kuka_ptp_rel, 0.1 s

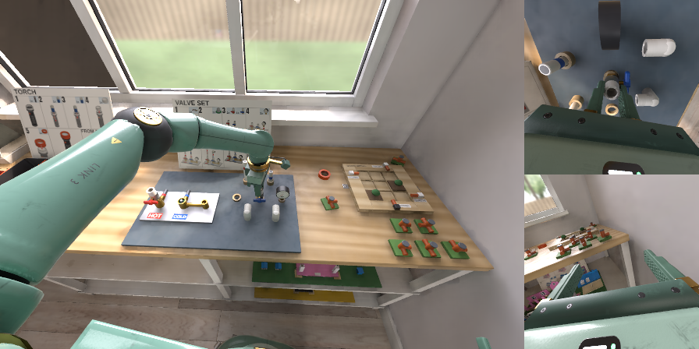R joints -47 62 -20 91 -77 -83 12, 237 -531 30, 98 -20 -7, -20 -98 -3, 110. L joints 96 8 -125 59 129 -70 149, 571 101 70, 0 0 -100, -99 11 0, 25. Torso joints 337. Camera 146 14 595, 69 12 -71, 18 -98 0

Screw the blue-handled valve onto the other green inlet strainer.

L: PTP_REL {A1 1.27, A2 1.02, A3 0.04, A4 1.99, A5 0.05, A6 -0.29, A7 0.73}
L: GRIP(14.7)
